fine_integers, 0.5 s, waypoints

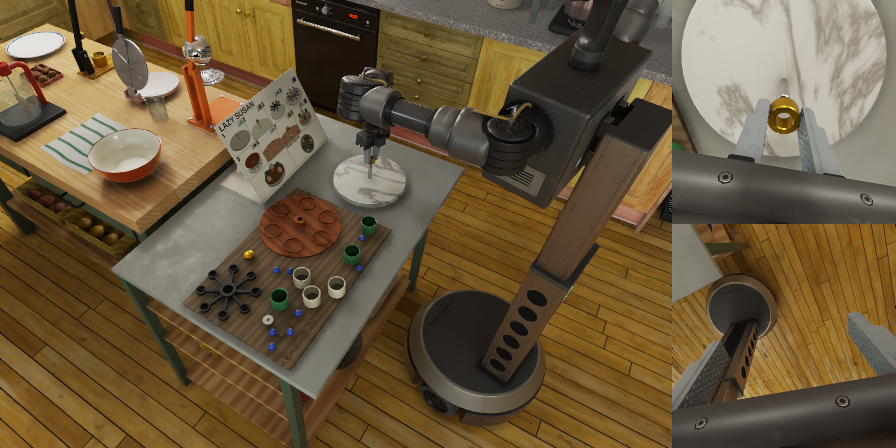R 324 -417 500, 0 0 -100, 0 -100 0, 110. L 543 100 112, 0 0 -100, -11 -99 0, 27. Base. Camera -201 1068 1138, 46 -49 -75, -73 -68 0
32350,-41697,49992,-31410,3,8,11000,54329,10029,11164,-31330,1771,-2,2654,0,0,0

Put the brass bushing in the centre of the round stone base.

32339,-41732,49985,-31407,-2,6,11000,54453,10039,10063,-31325,1765,-16,2183,0,0,5
